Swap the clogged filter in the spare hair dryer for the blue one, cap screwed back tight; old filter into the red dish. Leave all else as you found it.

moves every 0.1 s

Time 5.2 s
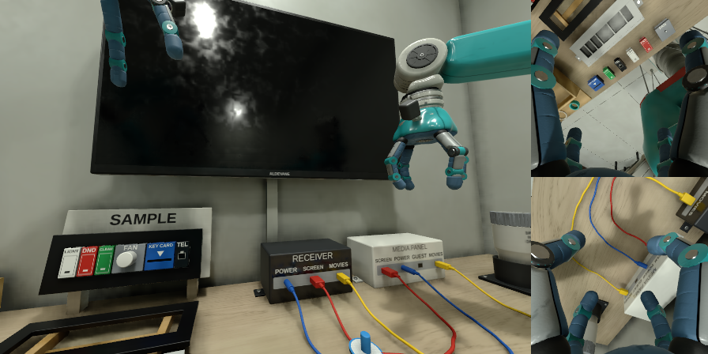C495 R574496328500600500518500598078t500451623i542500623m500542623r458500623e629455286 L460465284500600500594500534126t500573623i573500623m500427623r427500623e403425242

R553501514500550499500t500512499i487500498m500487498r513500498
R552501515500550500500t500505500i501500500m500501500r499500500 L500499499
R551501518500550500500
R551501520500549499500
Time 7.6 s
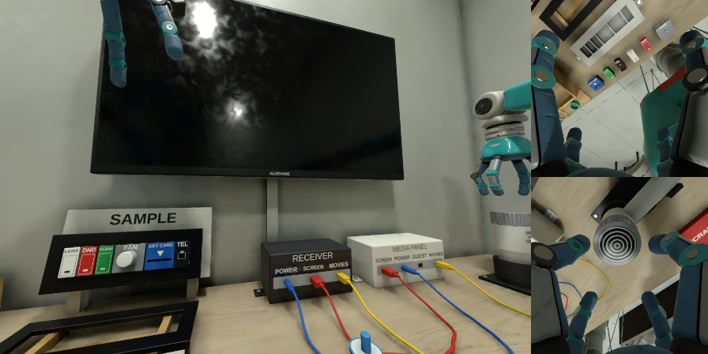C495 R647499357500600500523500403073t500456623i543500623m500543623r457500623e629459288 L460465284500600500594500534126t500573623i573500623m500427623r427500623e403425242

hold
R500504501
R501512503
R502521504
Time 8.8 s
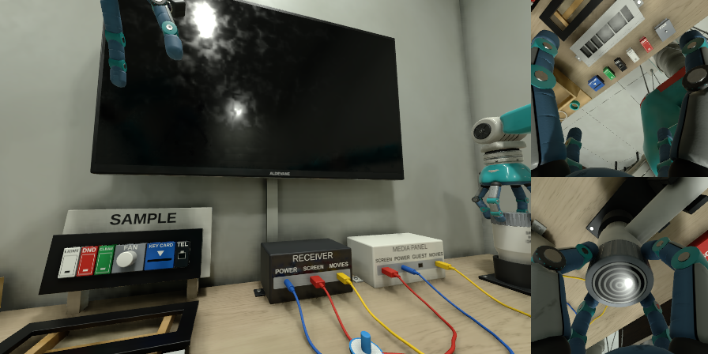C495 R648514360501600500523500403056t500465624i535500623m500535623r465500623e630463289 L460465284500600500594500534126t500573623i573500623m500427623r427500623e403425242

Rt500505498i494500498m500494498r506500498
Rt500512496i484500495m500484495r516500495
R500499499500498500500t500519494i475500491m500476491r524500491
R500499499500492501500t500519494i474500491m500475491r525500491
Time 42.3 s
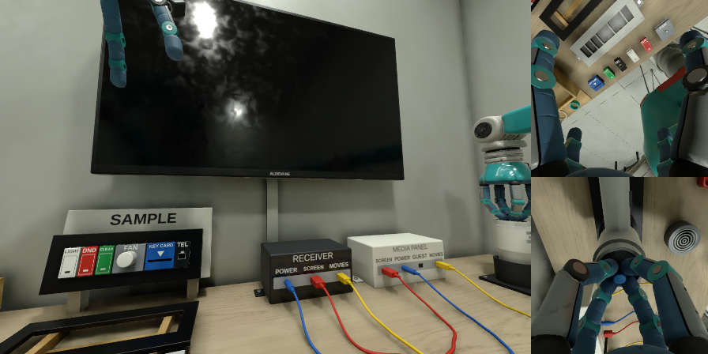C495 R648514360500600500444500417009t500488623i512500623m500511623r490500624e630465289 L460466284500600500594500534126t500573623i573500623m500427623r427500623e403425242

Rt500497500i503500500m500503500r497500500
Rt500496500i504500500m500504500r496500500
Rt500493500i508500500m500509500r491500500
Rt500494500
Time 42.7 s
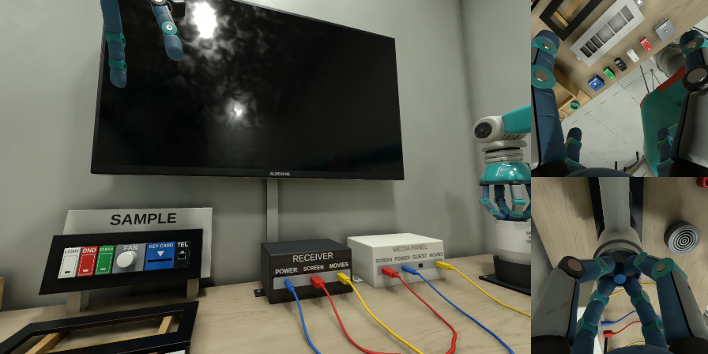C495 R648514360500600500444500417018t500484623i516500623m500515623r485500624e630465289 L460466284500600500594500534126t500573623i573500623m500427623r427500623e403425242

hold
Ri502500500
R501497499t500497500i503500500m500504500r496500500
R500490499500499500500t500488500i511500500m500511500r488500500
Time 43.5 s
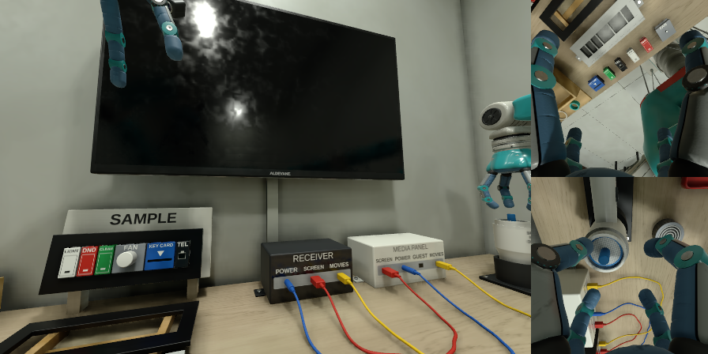C495 R648506353500600500448500415069t500458623i540500623m500541624r460500624e634462282 L460466284500600500594500534126t500573623i573500623m500427623r427500623e403425242

R501497450500496500500
R501511451500496500500
R501524458500497501500e511498455
R500536471500497501500e507501470
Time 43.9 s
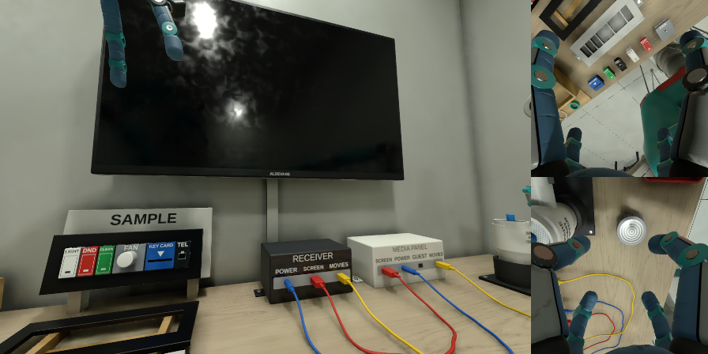C495 R649508335501600500452501412073t500456623i543500623m500543623r457500624e641460261 L460466284500600500594500534126t500573623i573500623m500427623r427500623e403426242

R500545483500496500500e504503486
R500548492499496500500
R501545497500496500500
R501535500500496500500
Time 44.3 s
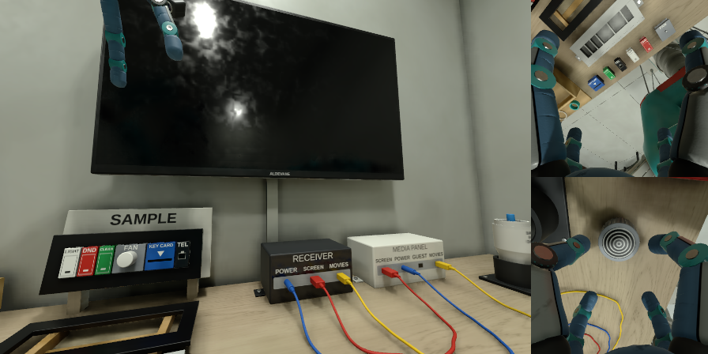C495 R649530329500600500458500409074t500456623i543500623m500544623r457500624e642461258 L460466284500600500594500534126t500573623i573500623m500427623r427500623e403425242

R500523499500496500500
R500511499
hold
hold
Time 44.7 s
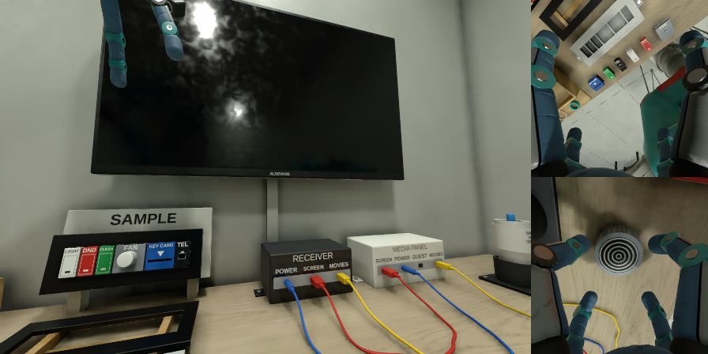C495 R649537329500600500461500408074t500456623i543500623m500544623r457500624e641461260 L460465284500600500594500534126t500573623i573500623m500427623r427500623e403425242

hold
R500504500
R500511500
R501518500
R501521500t500504500i496500500m500496500r504500500
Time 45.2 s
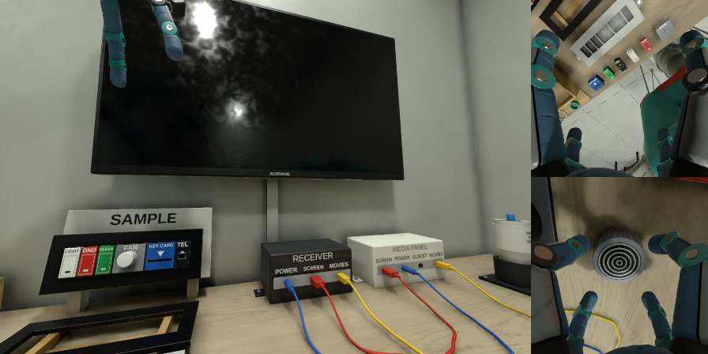C495 R649541329500600500461500408074t500456623i543500623m500544623r457500624e641461262 L460465284500600500594500534126t500573623i573500623m500427623r427500623e403425242

R500519500t500505500i495500500m500495500r505500500
R500515500t500505500i495500500m500495500
R500510499t500505500i495500500m500495500r506500500
R500506499t500505500i495500500m500495500r506500500
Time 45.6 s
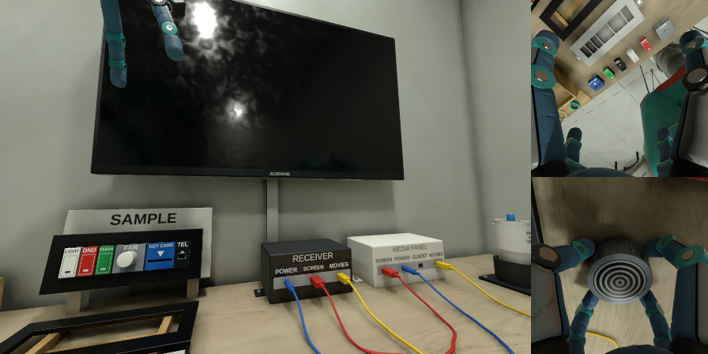C495 R649548329500600500461500408064t500461623i539500623m500539623r461500624e641462265 L460466284500600500594500534126t500573623i573500623m500427623r427500623e403425242

R500503500t500505500i495500500m500495500r506500500
Rt500505500i495500500m500494500r506500500
Rt500506500i495500500m500494500r503500500
Rt500504499i494500498m500494498r507500498
R500498499t500511496i484500495m500484495r517500494
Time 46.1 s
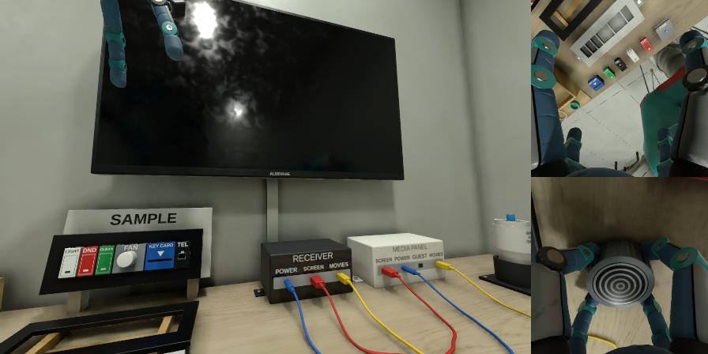C495 R649550329500600500461500408054t500467624i534500624m500535624r466500624e641462265 L460466284500600500594500534126t500573623i573500623m500427623r427500623e403425242

R500492499t500517493i475500490m500475490r526500489
R500483499t500518493i474500490m500474490r526500489
R500471499
R500461500r525500490
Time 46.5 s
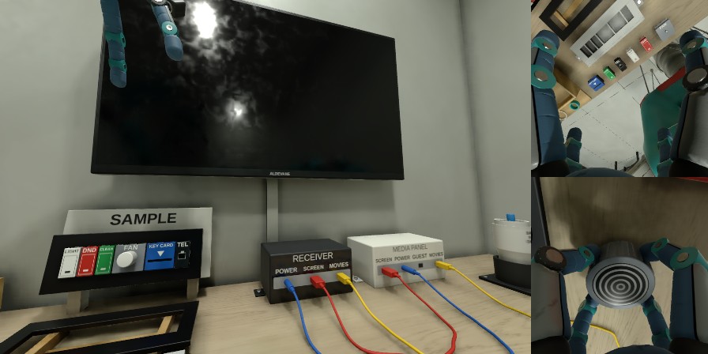C495 R649543329501600500461500408052t500468623i533500623m500534623r468500623e641461262 L460466284500600500594500534126t500573623i573500623m500427623r427500623e403425242

R500454500500501501500
R501450500500502501500
R500448501500502500500
R500449504500502500500
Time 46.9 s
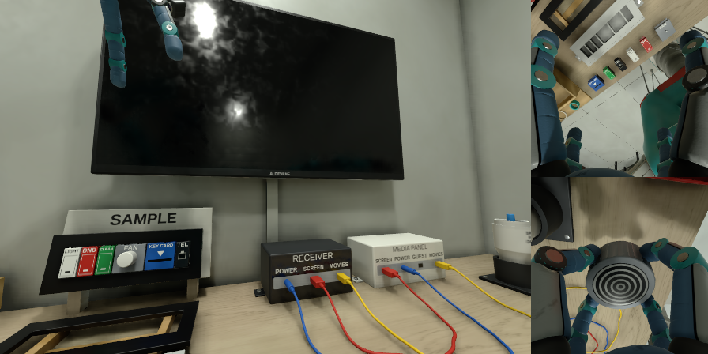C495 R649525329500600500459500409052t500468623i533500623m500534623r468500623e641459258 L460466284500600500594500534126t500573623i573500623m500427623r427500623e403425242

R500452512500502500500
R499457522500502500500
R499468535500502500500
R499480543500502500500
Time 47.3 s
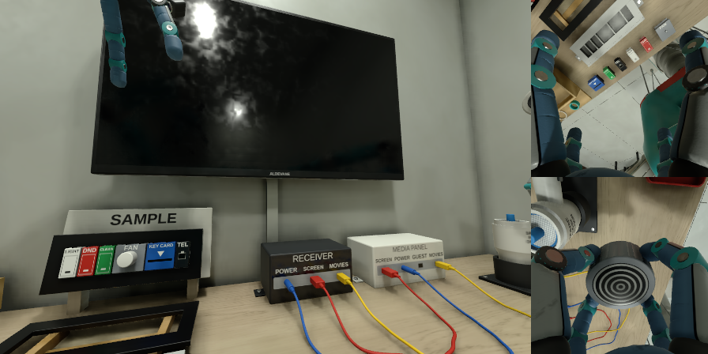C495 R649505339500600501456500410052t500468623i533500623m500534623r468500623e639460267 L460466284500600500594500534126t500573623i573500623m500427623r427500623e403425243

R499491546500502500500
R499497543500502500500
R499499534500502500500
R500499523500502499500
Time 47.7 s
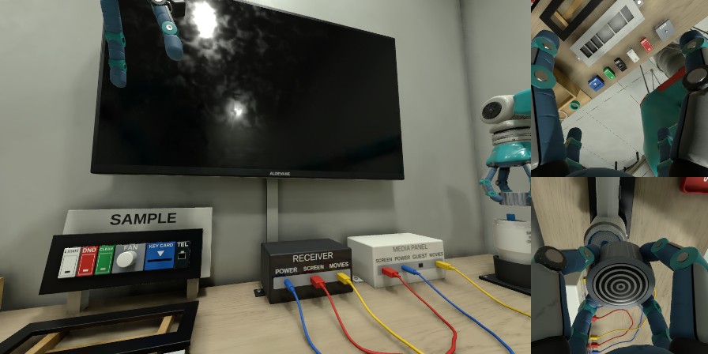C495 R648503355499600500454499411052t500468623i533500623m500534623r468500623e631463287 L460466284500600500594500534126t500573623i573500623m500427623r427500623e403425242

R500499511
hold
R501498499
hold
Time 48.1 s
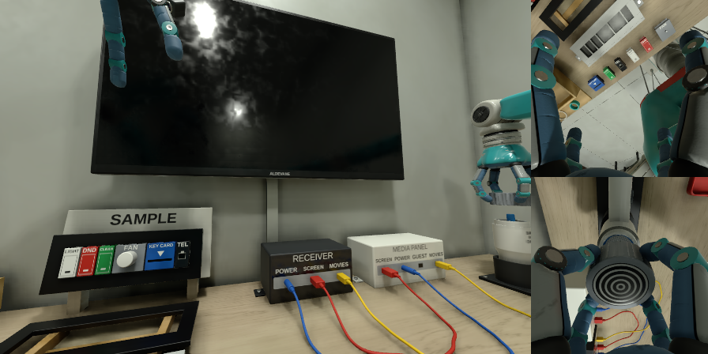C495 R648503359500600500453500412052t500468623i533500623m500534623r468500623e629464291 L460465284500600500594500534126t500573623i573500623m500427623r427500623e403425242

R500500499t500516494i476501491m500476491r524501491e500497499
R500507500t500515495i478501492m500478492r522501492e501498498
R501513500t500514495i479501493m500479493r521501493
R501518500t500513496i480501494m500480494r520501494
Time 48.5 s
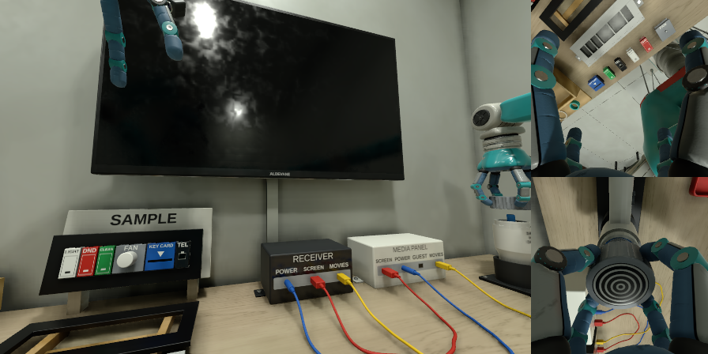C495 R648506360500600500453500412052t500468623i533500623m500534623r468500623e629464290 L460466284500600500594500533126t500573623i573500623m500427623r427500623e403425242

R500518500t500512496i481501494m500481494r519501494
R500513500r519501494
R500507499i482501494m500482494r518501494
R500503499501502500500i482501494r518501494
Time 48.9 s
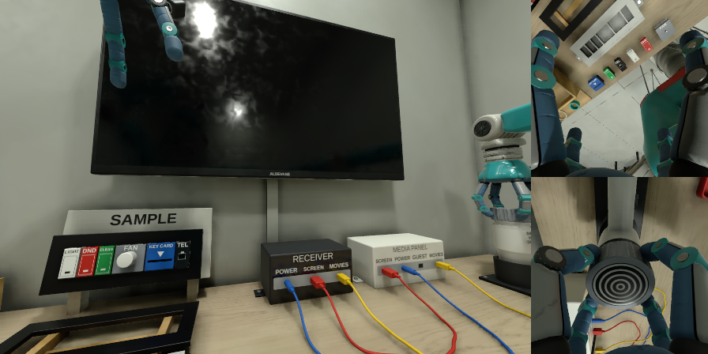C495 R648512360500600500453500412052t500468623i533500623m500534623r467500623e630465290 L460466284500600500594500534126t500573623i573500623m500427623r427500623e403426242

R500501500501508500500r518501494
R500501500500526500500i482501495m500483495r518501495
R500501500500544500500t500512497i483501495r517501495
R501499499500553500500
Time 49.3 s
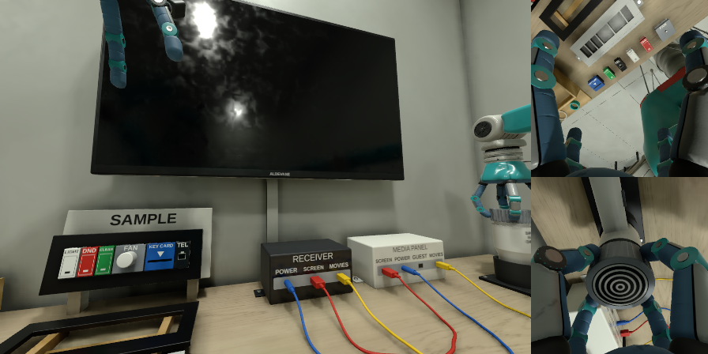C495 R648513360500600501425500434052t500468623i533500623m500534623r467500623e630465289 L460466284500600500594500534126t500573623i573500623m500427623r427500623e403426242

R501499499500555500500
R500499500500555500500
R500499500500555500500
R500499499500555500500e499497500
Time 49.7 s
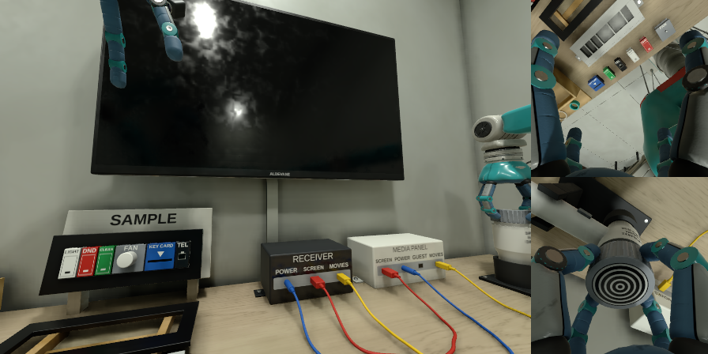C495 R648513360500600500400500509052t500468623i533500623m500534623r467500623e630466290 L460466284500600500594500534126t500573623i573500623m500427623r427500623e403426242

R500499499500555500500
R500499499500555500500
R501499500500555500500
R501499500500555500500
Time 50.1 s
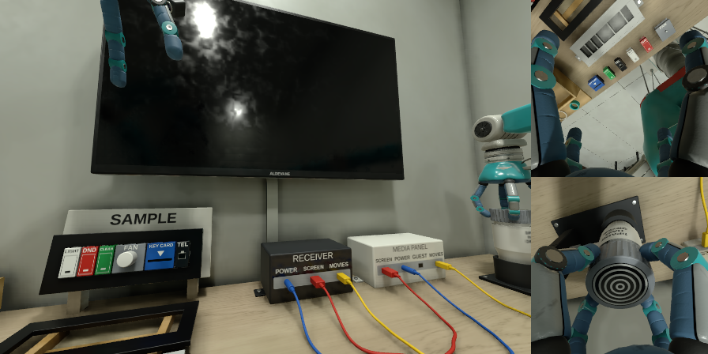C495 R648513360499600500438500578052t500467623i533500623m500534623r467500623e630465290 L460465284500600500594500534126t500573623i573500623m500427623r427500623e403425242

R500500499500555499500
R500500499500555499500
R500499499501555500500
R501499500501555500500e499495499
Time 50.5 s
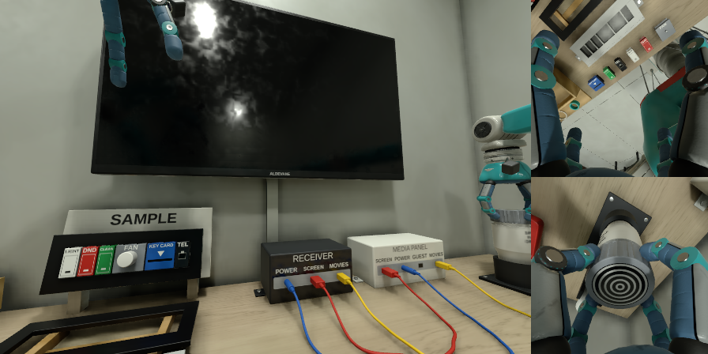C495 R648513360500600500514500599052t500467623i533500623m500534623r467500623e630465289 L460465284500600500594500534126t500573623i573500623m500427623r427500623e403425242

R501499500500555500500
R500500500500555500500
R500500499500555499500
R501499499500554499500
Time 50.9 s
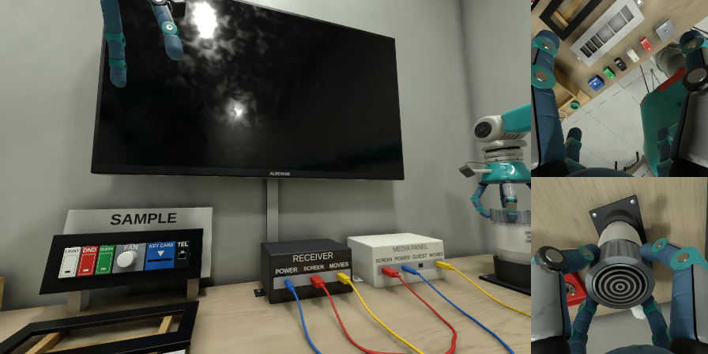C495 R648513360499600500575500566052t500468623i533500623m500534623r467500623e630464290 L460465284500600500594500534126t500573623i573500623m500427623r427500623e404425242

R501500499500555500500
R501500499501555500500
R501500499500555499500
R501500499500555499500
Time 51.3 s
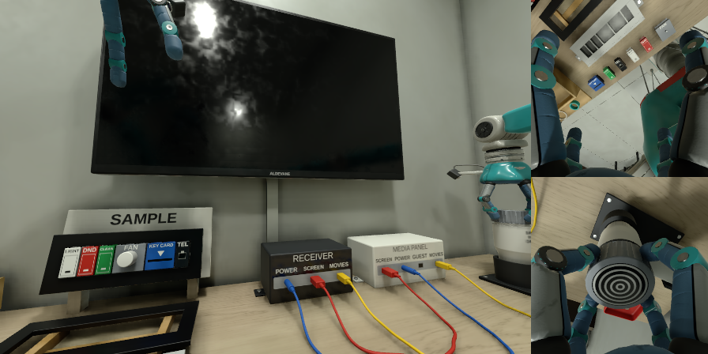C495 R648513360500600501598501481052t500467623i533500623m500534623r467500623e630464289 L460465284500600500594500534126t500573623i573500623m500427623r427500623e403425242

R500500500500555500500
R501500500500555500500e498497501
R501500499500555500500
R500500499500555499500
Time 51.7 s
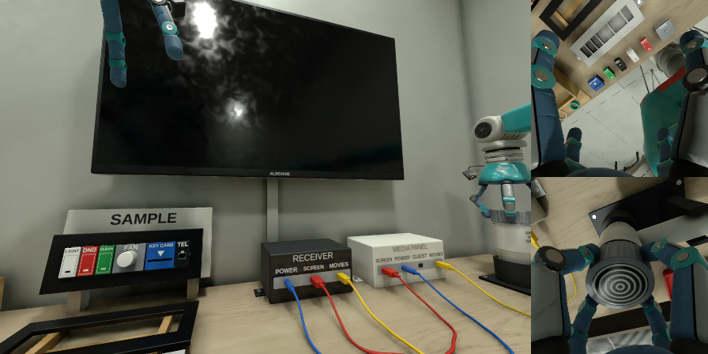C495 R648513360499600501554501416052t500468623i533500623m500534623r467500623e630464289 L460465284500600500594500534126t500573623i573500623m500427623r427500623e404425242

R500500499500552500500t500509497i487500496m500487496r513500496
R501500499500535500500t500503499i495500499m500496499r505500499
R501499499500516500500t500499500i501500500m500501500r499500500
R500499499500503500500t500498500i502500500m500502500r498500500
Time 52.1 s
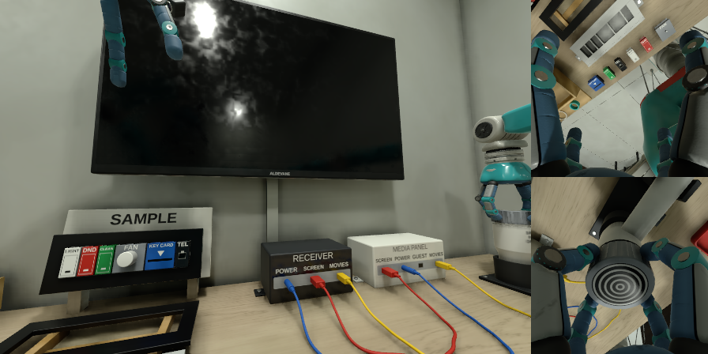C495 R648513360500600501505501400055t500466623i534500623m500535623r466500623e630464289 L460465284500600500594500534126t500573623i573500623m500427623r427500623e404425242

R500500500500494500500t500497500i503500500m500503500r497500500
R500499500500475500500t500496500i504500500m500504500r496500500
R500499500500456500500t500493500i506500500m500506500r493500500
R500499499500448500500
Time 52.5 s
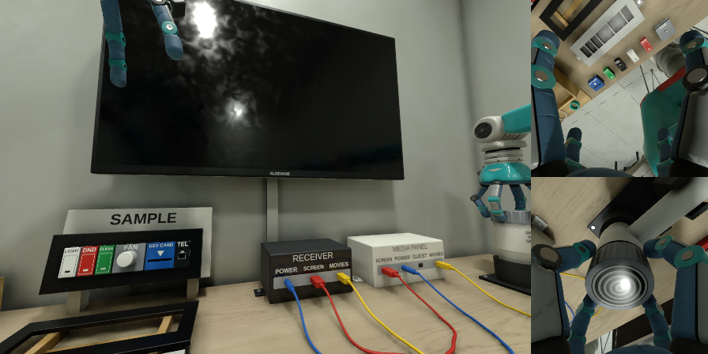C495 R648514360500600501529501404061t500463623i538500623m500538623r463500623e630464289 L460465284500600500594500534126t500573623i573500623m500427623r427500623e403425242

R500499499500447500500t500497500r496500500
R500498499500446500500
R501498499500446500500e499497501
R501498499500446500500
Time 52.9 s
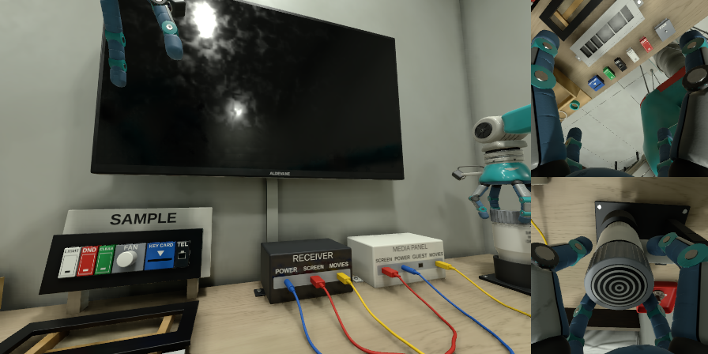C495 R648514360500600501592500462069t500459623i541500623m500542623r458500623e630464289 L460465284500600500594500534126t500573623i573500623m500427623r427500623e403425242

R500498500500446500500
R500499499499446500500
R500499499499446500500
R500499499500446500500
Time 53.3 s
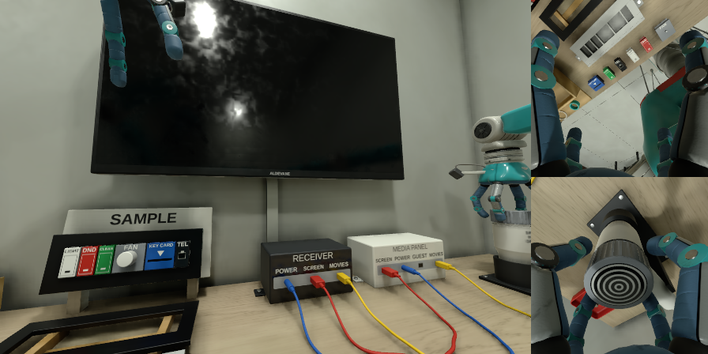C495 R648514360500600500592500540069t500459623i541500623m500542623r458500623e630464289 L460465284500600500594500534126t500573623i573500623m500427623r427500623e403425242

R500499499500446501500
R500498500500446501500
R500499500500446500500
R500499499500446500500
